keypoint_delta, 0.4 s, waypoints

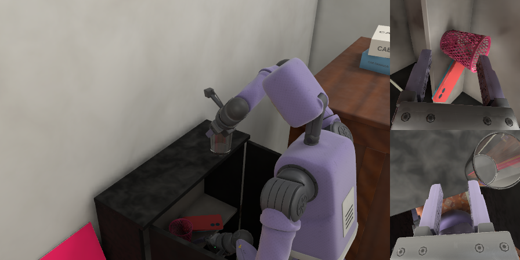R 56 658 1078, -32 75 58, 74 -18 65, 29. L 15 1022 922, -69 62 36, -46 -77 44, 51. Camera 1584, 0 52 85, 100 1 0

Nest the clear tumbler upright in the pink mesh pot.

R479495539535494537557506499 L500500500
